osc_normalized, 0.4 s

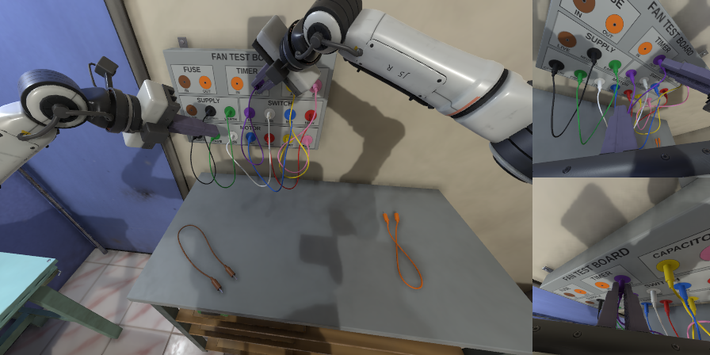R 687 17 366, 76 41 -51, -9 -71 -70, 11. L 586 132 288, 64 -59 -49, -9 -70 71, 0. Base. Head 0 40. Camera 153 0 503, 77 0 -64, 0 -100 0

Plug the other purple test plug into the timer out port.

[0.016, -0.001, 0.001, 0.000, 0.000, 0.000, 0.99, 0.000, 0.000, 0.000, 0.000, 0.000, 0.000, 1.00, 0.000, 0.000, 0.000, 0.000, 0.000]
